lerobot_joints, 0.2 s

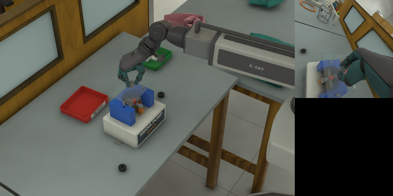R joints -9 92 71 23 -62 -42, 663 174 232, 0 0 -100, 71 70 0, 15, tips 15 32 121, 23 62 123, 7 62 122, -8 29 71, -16 30 61. Torso joints 697. Base. Camera -139 1199 1337, 43 -60 -67, -82 -57 -2
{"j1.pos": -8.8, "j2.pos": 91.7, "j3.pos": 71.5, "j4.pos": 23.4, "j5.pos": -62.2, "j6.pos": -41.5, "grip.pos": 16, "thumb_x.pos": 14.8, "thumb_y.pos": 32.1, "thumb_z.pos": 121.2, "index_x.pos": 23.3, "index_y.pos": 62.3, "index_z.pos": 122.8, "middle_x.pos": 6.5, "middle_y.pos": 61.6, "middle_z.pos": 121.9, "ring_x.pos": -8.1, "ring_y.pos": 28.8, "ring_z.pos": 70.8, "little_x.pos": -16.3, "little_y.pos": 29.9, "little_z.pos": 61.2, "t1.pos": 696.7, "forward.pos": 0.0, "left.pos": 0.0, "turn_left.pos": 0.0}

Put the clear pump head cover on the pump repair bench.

{"j1.pos": -11.5, "j2.pos": 92.6, "j3.pos": 80.9, "j4.pos": 23.0, "j5.pos": -63.0, "j6.pos": -40.8, "grip.pos": 0, "thumb_x.pos": 16.4, "thumb_y.pos": 44.3, "thumb_z.pos": 117.1, "index_x.pos": 22.4, "index_y.pos": 56.1, "index_z.pos": 121.3, "middle_x.pos": 6.0, "middle_y.pos": 57.1, "middle_z.pos": 120.0, "ring_x.pos": -8.1, "ring_y.pos": 27.8, "ring_z.pos": 66.8, "little_x.pos": -15.6, "little_y.pos": 30.0, "little_z.pos": 59.7, "t1.pos": 696.7, "forward.pos": 0.0, "left.pos": 0.1, "turn_left.pos": 0.0}
